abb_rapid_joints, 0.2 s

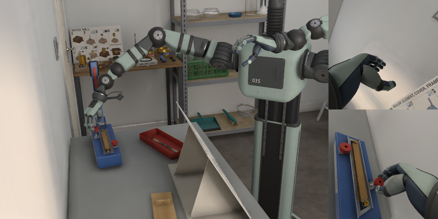R joints 134 56 -11 68 -4 -23 -50, 511 -600 103, 0 0 -100, 99 -11 0, 19, tips 12 23 104, 20 55 106, 5 54 105, -8 36 47. L joints 154 45 63 137 23 30 -32, 435 2 452, 59 -50 -64, -49 41 -77, 49, tips 12 -8 104, 17 -70 105, 4 -70 105, -11 -71 102. Torso joints 740. Base. Camera 1567 433 755, -78 -50 -37, -53 85 -4
T_ROB_R: MoveAbsJ [133.7,55.9,-11.5,68.0,-3.8,-22.7,-49.6], vmax, fine, tool0;
T_ROB_R: g_MoveTo 19.0;
T_ROB_R: Set_thumb [11.7,23.3,104.4];
T_ROB_R: Set_index [20.2,55.4,105.8];
T_ROB_R: Set_middle [4.9,54.3,105.2];
T_ROB_R: Set_ring [-8.2,35.8,46.6];
T_ROB_L: MoveAbsJ [154.2,45.1,63.3,137.2,22.9,30.0,-32.4], vmax, fine, tool0;
T_ROB_L: g_MoveTo 49.1;
T_ROB_L: Set_thumb [12.4,-8.5,104.1];
T_ROB_L: Set_index [17.3,-70.1,105.3];
T_ROB_L: Set_middle [3.8,-70.3,105.4];
T_ROB_L: Set_ring [-10.7,-71.1,102.1];
Set_torso [739.6];
Set_base [0.0,0.0,0.0];

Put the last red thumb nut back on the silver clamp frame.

T_ROB_R: MoveAbsJ [132.1,56.3,-10.7,67.4,-4.5,-22.3,-49.8], vmax, fine, tool0;
T_ROB_R: g_MoveTo 4.4;
T_ROB_R: Set_thumb [13.7,34.3,101.4];
T_ROB_R: Set_index [19.2,48.7,104.1];
T_ROB_R: Set_middle [4.8,49.3,103.9];
T_ROB_R: Set_ring [-8.1,35.8,46.5];
T_ROB_L: MoveAbsJ [154.4,45.2,63.3,137.3,23.0,30.0,-32.5], vmax, fine, tool0;
T_ROB_L: g_MoveTo 49.5;
T_ROB_L: Set_thumb [12.5,-8.3,104.1];
T_ROB_L: Set_index [17.3,-70.3,105.3];
T_ROB_L: Set_middle [3.8,-70.5,105.4];
T_ROB_L: Set_ring [-10.7,-71.3,102.1];
Set_base [0.0,0.1,0.0];
